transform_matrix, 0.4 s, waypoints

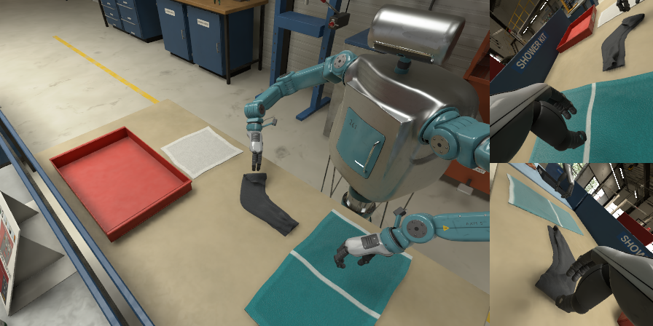R 442 -181 893, 5 13 -99, 37 92 14, 40, tips 15 19 125, 21 74 125, 4 74 126. L 354 334 936, 0 0 -100, -93 38 0, 36, tips 15 -21 124, 21 -72 125, 4 -72 125. Base. Camera 777 611 1675, -25 -70 -67, -94 33 1
right matrix: -0.928 0.370 0.053 0.442 0.374 0.918 0.129 -0.181 -0.001 0.140 -0.990 0.893; gripper: 0.040; thumb: 0.015 0.019 0.125; index: 0.021 0.074 0.125; middle: 0.004 0.074 0.126
left matrix: -0.379 -0.925 0.002 0.354 -0.925 0.379 -0.001 0.334 0.000 -0.002 -1.000 0.936; gripper: 0.036; thumb: 0.015 -0.021 0.124; index: 0.021 -0.072 0.125; middle: 0.004 -0.072 0.125
base: 0.000 0.000 0.000

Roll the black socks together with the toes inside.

right matrix: -0.930 0.353 0.103 0.447 0.367 0.895 0.254 -0.166 -0.002 0.274 -0.962 0.841; gripper: 0.037; thumb: 0.015 0.022 0.125; index: 0.021 0.072 0.125; middle: 0.004 0.072 0.126
left matrix: -0.379 -0.925 0.002 0.354 -0.925 0.379 0.000 0.334 0.000 -0.002 -1.000 0.936; middle: 0.004 -0.073 0.125
base: 0.000 0.001 0.000
